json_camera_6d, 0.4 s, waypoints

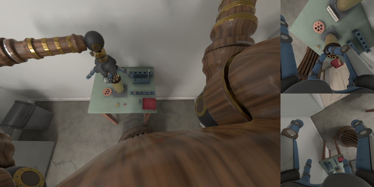R 668 -86 484, 0 43 90, -93 34 -16, 195, tips 0 -110 179, 109 0 179, 0 109 179, -109 0 179. L -200 -106 714, 0 42 91, -6 -90 42, 19, tips 0 19 179, 146 0 158, 0 -19 179, -146 0 158. Base. Camera 829, 0 -43 -91
{"right": {"position": [0.668, -0.086, 0.484], "rotation": [0.372, 0.839, -0.396, -0.928, 0.336, -0.159], "gripper": 0.195, "thumb": [0.000, -0.110, 0.179], "index": [0.109, 0.000, 0.179], "middle": [0.000, 0.109, 0.179], "ring": [-0.109, 0.000, 0.179]}, "left": {"position": [-0.200, -0.106, 0.714], "rotation": [-0.998, 0.052, -0.024, -0.057, -0.904, 0.424], "gripper": 0.019, "thumb": [0.000, 0.019, 0.179], "index": [0.146, 0.000, 0.158], "middle": [0.000, -0.019, 0.179], "ring": [-0.146, 0.000, 0.158]}, "base": [0.000, 0.000, 0.000]}

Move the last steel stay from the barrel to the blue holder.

{"right": {"position": [0.668, -0.086, 0.485], "rotation": [0.372, 0.840, -0.396, -0.928, 0.336, -0.158], "gripper": 0.195, "thumb": [0.000, -0.110, 0.179], "index": [0.109, 0.000, 0.179], "middle": [0.000, 0.109, 0.179], "ring": [-0.109, 0.000, 0.179]}, "left": {"position": [-0.200, -0.103, 0.722], "rotation": [-0.999, 0.043, -0.024, -0.049, -0.902, 0.429], "gripper": 0.019, "thumb": [0.000, 0.019, 0.179], "index": [0.146, 0.000, 0.157], "middle": [0.000, -0.019, 0.179], "ring": [-0.146, 0.000, 0.158]}, "base": [0.000, 0.000, 0.000]}
